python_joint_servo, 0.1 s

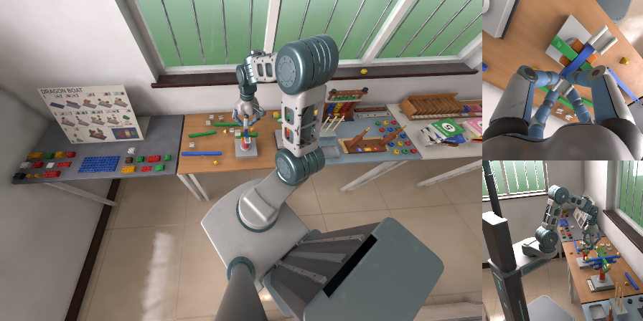R joints 83 -73 16 114 0 50 -61, 425 -226 913, 0 0 -100, 63 77 0, 24, tips 0 -22 157, 22 0 156, 0 22 156, -21 0 156. Torso joints 576. Base. Head -36 61. Camera -7 124 1530, 39 -29 -88, -59 -80 0
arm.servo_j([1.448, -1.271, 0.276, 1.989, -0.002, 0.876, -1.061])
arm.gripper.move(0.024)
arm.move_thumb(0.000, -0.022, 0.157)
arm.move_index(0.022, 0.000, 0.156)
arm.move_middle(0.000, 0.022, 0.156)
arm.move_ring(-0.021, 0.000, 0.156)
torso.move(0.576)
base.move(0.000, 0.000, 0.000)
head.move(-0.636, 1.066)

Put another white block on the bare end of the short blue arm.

arm.servo_j([1.442, -1.264, 0.287, 2.001, -0.002, 0.852, -0.979])
arm.gripper.move(0.010)
arm.move_thumb(0.000, -0.016, 0.154)
arm.move_index(0.012, 0.000, 0.152)
arm.move_middle(0.000, 0.012, 0.152)
arm.move_ring(-0.011, 0.000, 0.152)
base.move(0.000, 0.000, -0.001)
